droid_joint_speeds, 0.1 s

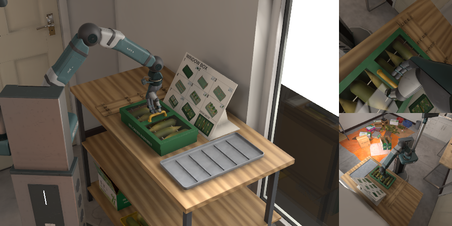R joints 62 32 97 51 -99, 260 -457 972, -49 -35 -80, 63 49 -60, 40, tips 15 19 124, 23 74 125, 6 75 125. Torso joints 655. Base. Camera -1685 -633 2199, 84 5 -54, 6 -100 0

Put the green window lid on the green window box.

[0.00, -0.17, -0.08, 0.25, 0.00, 0.58, 0.000, 0.000, 0.000, 0.000, 0.000, 0.000, 0.000, 0.000, 0.000, 0.000, 0.000, 0.000, 0.00]
